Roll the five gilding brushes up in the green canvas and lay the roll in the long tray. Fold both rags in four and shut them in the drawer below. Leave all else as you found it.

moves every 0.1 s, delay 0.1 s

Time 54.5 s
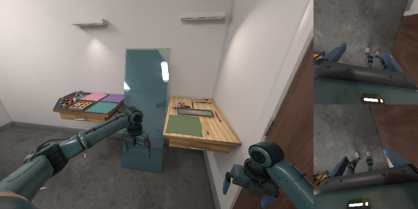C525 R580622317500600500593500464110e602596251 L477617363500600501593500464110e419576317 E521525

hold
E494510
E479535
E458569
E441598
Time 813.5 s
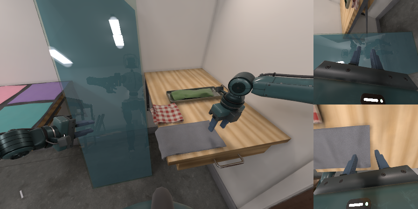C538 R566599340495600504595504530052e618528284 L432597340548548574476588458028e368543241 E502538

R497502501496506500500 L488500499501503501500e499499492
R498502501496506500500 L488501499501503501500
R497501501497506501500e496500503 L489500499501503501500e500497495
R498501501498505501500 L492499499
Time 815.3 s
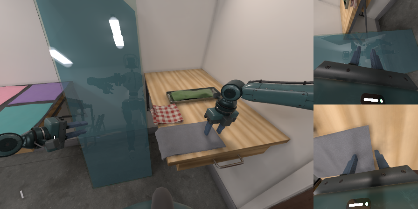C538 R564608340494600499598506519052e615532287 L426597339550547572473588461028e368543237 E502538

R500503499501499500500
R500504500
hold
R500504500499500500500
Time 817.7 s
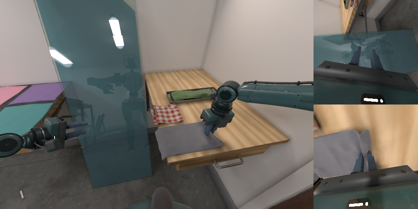C538 R560608340494600499598506519012e613532289 L426597339550547572473588461028e368543237 E502538

R497504498499500500496
R497504498
R497504499500500500496
R498504499500500500504
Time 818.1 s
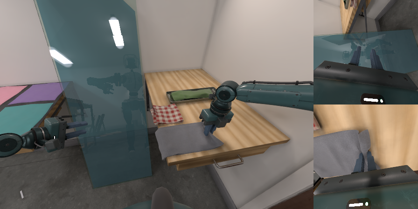C538 R559608339494600499598506519011e613532290 L426597339550547572473588461028e368543237 E502538

hold
hold
R499503499
hold
R499504499
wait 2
R498500499
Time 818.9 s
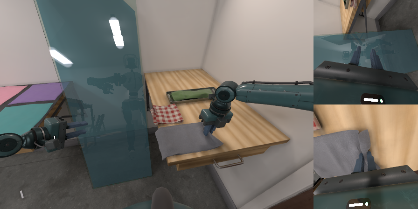C538 R558608339494600500598506519011e613532290 L426597339550547572473588461028e368543237 E502538

R497495498499500498500
R495487498500500495500
R493481499501500493504
R492480499502500492500
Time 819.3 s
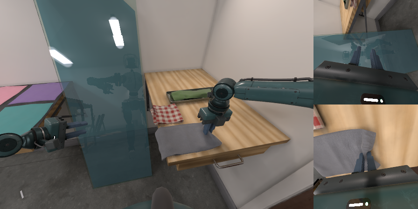C538 R557603339500600500598500519010e611529291 L426597339550547572473588461028e368543237 E502538

R491480499502500491500
R489483498502500490500
R487485497502500489500
R485486497502500489500
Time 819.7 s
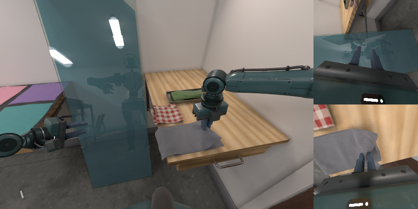C538 R552596338515599503597485519009e604523295 L426597339550547572473588461028e368543237 E502538

R485487497502500489500e474484512
R484489497502500489500
R483491497502500488500
R482493497502500488500
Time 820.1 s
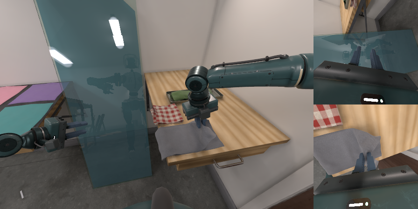C538 R546591336529596505594471518009e595518299 L426597339550547572473588461028e368543237 E502538

R481495497502500488500
R481496496502500488497
R481497496502499488500
R481499496502499488500
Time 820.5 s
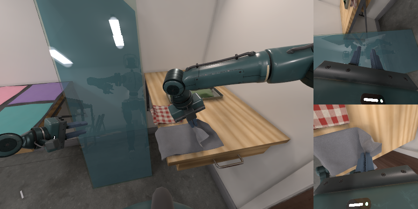C538 R537589335547588509586452517002e577515305 L426597339550547572473588461028e368543237 E502538

R481502496502500488504
R482503496503500488500
R481503497503500488500
R481505497502500489500e461506502
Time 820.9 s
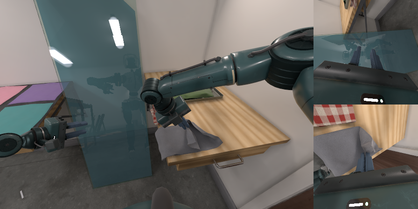C538 R529590333562578512576437515003e561517307 L426597339550547572473588461028e368543237 E502538

R483508497502500490500
R484510497502500490500
R483511497502500490500
R483512497502500490500
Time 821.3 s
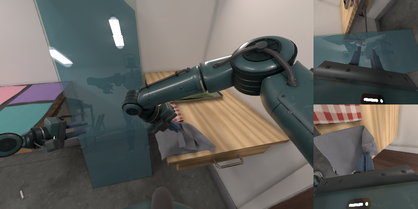C538 R522594332573567513566426513002e546522307 L426597339550547572473588461028e368543237 E502538

R485513497502500491500
R486514497502499493500
R487515497501499494500
R490513498501500495500
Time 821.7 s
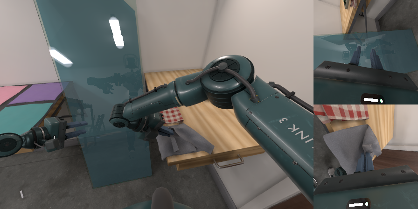C538 R516599331580558515557419512002e535530306 L426597339550547572473588461028e368543237 E502538

R494510499
R497506499
hold
hold
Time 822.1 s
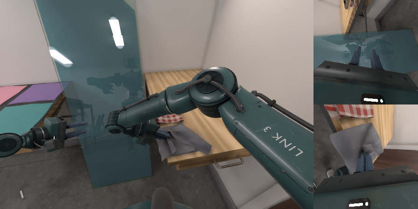C538 R514602330581556515555417511002e532533305 L426597339550547572473588461028e368543237 E502538

hold
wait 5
R502496501
R504491502500500501500
R506486502500500503500
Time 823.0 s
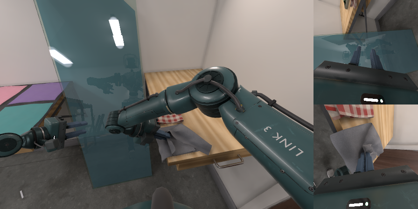C538 R515601330581557515555418511002e533531305 L426597339550547572473588461028e368543237 E502538

R509483503499500504500e514480502
R511483503499500505500e519478502
R513484503499500507500
R514486502498500508500
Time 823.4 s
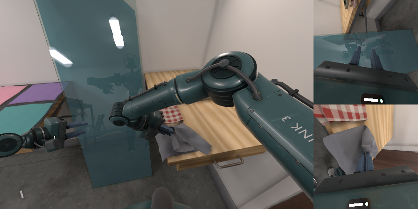C538 R519595332577562515561422512002e541523307 L426597339550547572473588461028e368543237 E502538

R515487503498500508500
R516488503498500509500
R516489503498500510500
R517490503498500511500
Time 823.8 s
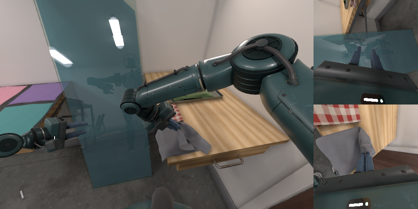C538 R524590333569571514569429514002e551518307 L426597339550547572473588461028e368543237 E502538

R517491504498500511500
R518494504498501511500
R518496503497501512500
R519497503497500512500
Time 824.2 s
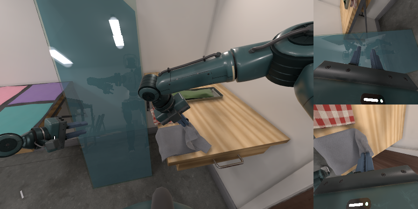C538 R532586334556582511581443516002e570514306 L426597339550547572473588461028e368543237 E502538

R519497504497500513500
R519500504498500513500e537498489
R519504504498500512500e535502489
R519506503498500512500
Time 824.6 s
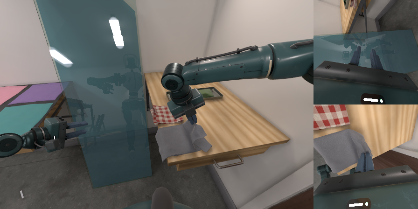C538 R540585336539592508590460518003e586514302 L426597339550547572473588461028e368543237 E502538

R518506503497500512500
R518507504497500512500
R517509504498500512500
R516512503498500512500
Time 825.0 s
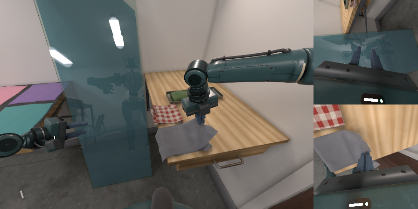C538 R548588337523597504595477519003e599519297 L426597339550547572473588461028e368543237 E502538

R515513502498500512500
R515514503497500512500
R514514503497500512500
R513515502498500511500
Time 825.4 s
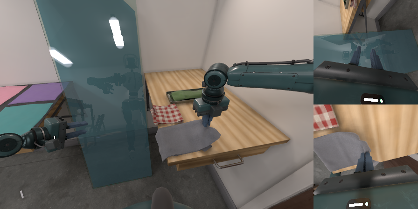C538 R554594339506600501598494519003e609525291 L426597339550547572473588461028e368543237 E502538

R512516502498500511500
R511518502498500511500
R510517502498500510500
R508515501499500508500e508509493
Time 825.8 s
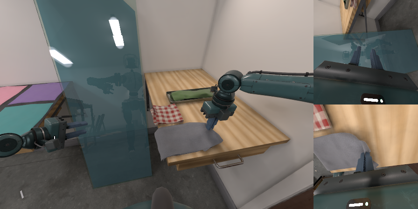C538 R559601339490599498598511519003e616532287 L426597339550547572473588461028e368543237 E502538

R504511501499500505500
R502506501
R501502500500500501500
hold
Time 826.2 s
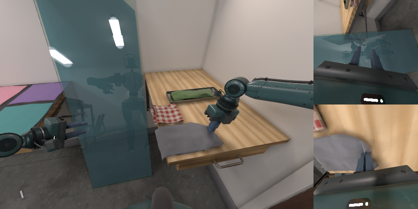C538 R561604340483599497597517519003e616533286 L426597339550547572473588461028e368543237 E502538

hold
hold
R501500500500500500510
R502501501500500500520
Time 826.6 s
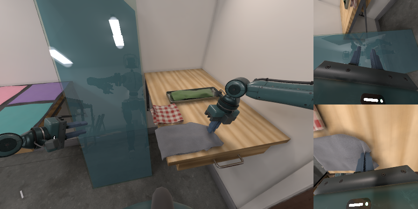C538 R561604340483599497597517519006e617533285 L426597339550547572473588461028e368543237 E502538

R504502501
R506502501500500500522
R508501501
R510499502500500500515
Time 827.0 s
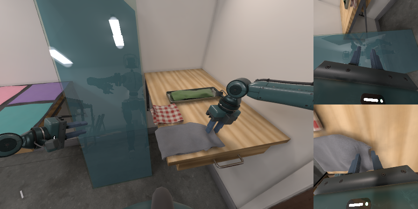C538 R563605340483599497597517519037e618533285 L426597339550547572473588461028e368543237 E502538

R510495502
R509490502
R507484502
R506479501
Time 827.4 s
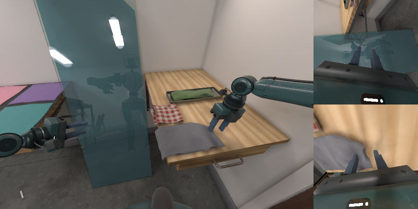C538 R567602341483599497597517519046e619533283 L426597339550547572473588461028e368543237 E502538

R503476500
R501475499
R499475498e499488499
R499475498
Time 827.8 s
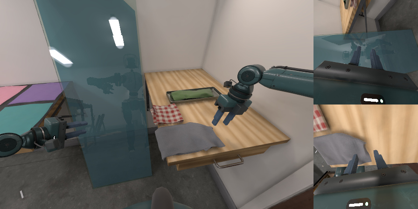C538 R568591341483598497597517519046e620529281 L426597339550547572473588461028e368543237 E502538

R499476498
R499477498
R498480498
R499486499
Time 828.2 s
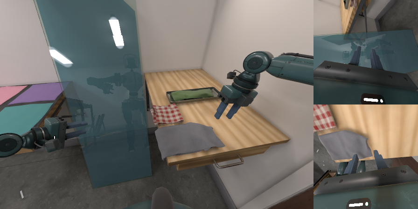C538 R567581340483598497597517519046e620525280 L426597339550547572473588461028e368543237 E502538

R499492500
hold
R500500500
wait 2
B500502498
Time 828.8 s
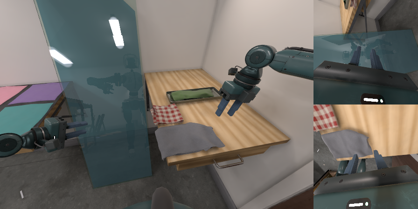C538 R567579340483598497597517519046e620525280 L426597339550547572473588461028e368543237 E502538

B499504494
B499507489
B498510485
B498513480
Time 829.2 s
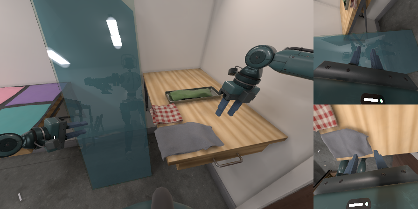C538 R567579340483598497597517519046e620525280 L426597339550547572473588461028e368543237 E502538

B497516476
B497519472
B496522468
B496525464
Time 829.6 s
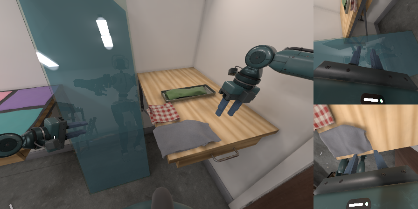C538 R567579340483598497597517519046e620525280 L426597339550547572473588461028e368543237 E502538

B496527460
B496529457
B496531453
B496533450
